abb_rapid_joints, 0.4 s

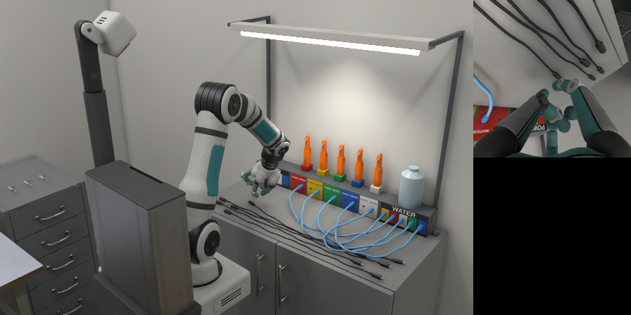R joints -15 18 112 33 43 -87, 546 225 63, 9 41 -91, 18 89 42, 39, tips 0 28 100, 13 -4 146, 16 22 108, -16 22 108, -13 -4 147. Torso joints 528. Base. Camera -586 -856 875, 63 67 -39, 72 -70 -3
MoveAbsJ [-14.5,17.7,112.3,33.3,43.5,-87.2], vmax, fine, tool0;
g_MoveTo 39.1;
Set_thumb [0.0,28.3,100.2];
Set_index [13.0,-4.1,146.4];
Set_middle [16.1,21.7,108.3];
Set_ring [-16.2,22.0,108.2];
Set_little [-13.4,-4.1,147.0];
Set_torso [528.4];
Set_base [0.0,0.0,0.0];

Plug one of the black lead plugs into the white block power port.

MoveAbsJ [-15.9,18.1,111.9,34.0,44.1,-89.2], vmax, fine, tool0;
g_MoveTo 38.9;
Set_thumb [0.0,28.1,99.7];
Set_index [13.4,-4.3,146.2];
Set_middle [16.2,21.7,108.8];
Set_little [-13.6,-4.1,147.0];
Set_base [0.1,0.0,0.0];
